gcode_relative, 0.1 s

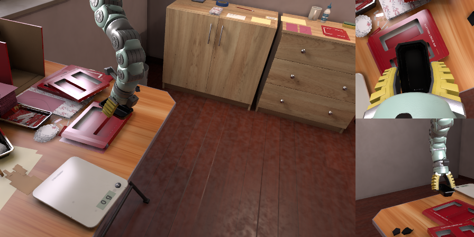R 322 13 851, 20 -36 -91, -86 -51 1, 56. Camera 489 740 1403, -39 -67 -63, -89 44 9

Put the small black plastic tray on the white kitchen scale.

G91 G1 X10.6 Y9.9 Z1.5 A0.0 B-0.2 C4.1 S54.0
